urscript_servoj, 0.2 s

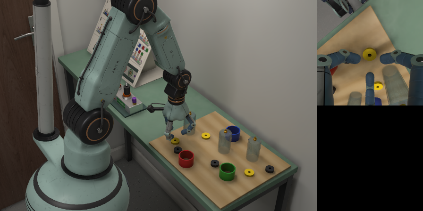R joints -3 16 135 0 22 -24, 319 19 898, -1 0 -100, 89 45 -1, 41, tips 0 -28 133, 25 14 132, -25 14 133. Torso joints 282. Base. Camera -465 -1045 1991, 45 67 -59, 83 -56 -1
servoj([-0.0521, 0.2801, 2.3560, -0.0040, 0.3878, -0.4122])
rq_move(182)
set_thumb([0.000, -0.028, 0.133])
set_index([0.025, 0.014, 0.132])
set_middle([-0.025, 0.014, 0.133])
set_torso([0.282])
set_base([0.000, 0.000, 0.0000])

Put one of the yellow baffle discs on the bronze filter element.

servoj([-0.0520, 0.3182, 2.3630, -0.0190, 0.3365, -0.3878])
rq_move(181)
